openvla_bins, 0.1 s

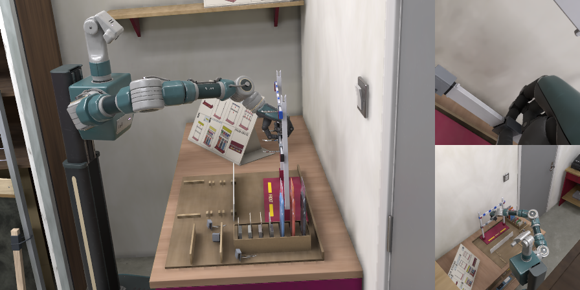R 212 -16 1827, 16 95 27, 98 -13 -13, 2, tips 18 34 106, 18 57 107, 6 45 63, -10 43 56, -22 41 51. Base. Camera 903, -8 -93 -36

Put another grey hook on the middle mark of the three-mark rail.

128 128 128 128 128 128 0 128 126 129 128 130 129 128 128 128 128 128 128 128 128 128 128 128 128
